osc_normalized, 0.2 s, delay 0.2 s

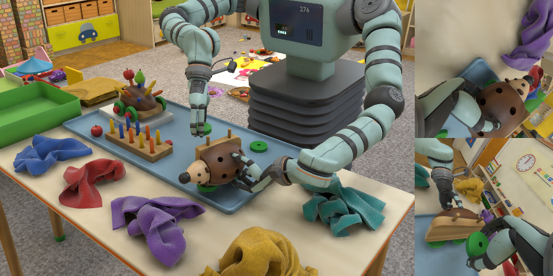R 617 51 155, 0 1 -100, 86 51 0, 47, tips 13 7 105, 20 67 105, 5 66 105. L 626 156 88, 10 -98 19, -2 19 98, 34, tips 13 -7 105, 13 -69 104, 6 -38 53. Base. Camera 1278 658 609, -66 -58 -47, -66 75 -1

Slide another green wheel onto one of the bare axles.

[0.071, 0.114, 0.039, -0.002, 0.003, 0.006, 0.22, 0.000, 0.000, 0.000, 0.000, 0.000, 0.000, 0.000, 0.000, 0.000, 0.000, 0.000, -0.002, 0.000, 0.000, 0.000, 0.54, 0.000, 0.000, 0.000, 0.000, 0.000, 0.000, 0.000, 0.000, 0.000, 0.000, 0.000, 0.000]
